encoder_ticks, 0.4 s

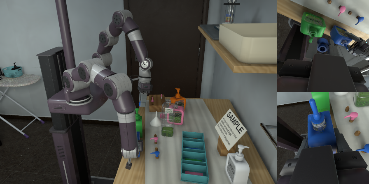R joints 35 64 25 88 -133 -63 3, 331 -198 75, -10 87 -49, 99 12 0, 58. L joints -30 29 7 117 27 29 27, 349 -31 216, -9 -20 -98, 36 -92 15, 31. Torso joints 839. Base. Camera 518 -1069 742, -16 90 -40, 99 17 -3
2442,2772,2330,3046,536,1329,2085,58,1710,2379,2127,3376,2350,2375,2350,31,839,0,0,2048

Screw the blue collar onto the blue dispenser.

2442,2772,2330,3046,536,1328,2085,48,1531,2430,2062,3270,2184,2441,2815,0,839,0,0,2048
